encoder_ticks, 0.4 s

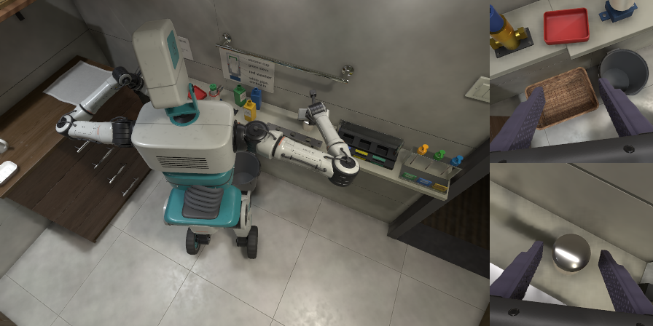R joints 96 115 -107 130 -113 51 24, 373 -477 78, 56 -4 -82, -4 -100 1, 78. L joints 37 72 -26 128 -100 77 11, 445 259 149, 43 -31 -85, -59 -81 -1, 75. Torso joints 303. Base. Camera -532 -294 1111, 52 9 -85, 8 -99 -6
3143,3361,835,3530,762,2632,2316,78,2471,2872,1748,3510,910,2922,2172,75,303,0,0,2048

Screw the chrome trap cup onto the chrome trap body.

3142,3320,743,3487,687,2552,2370,78,2471,2872,1748,3509,910,2922,2172,75,303,0,0,2048
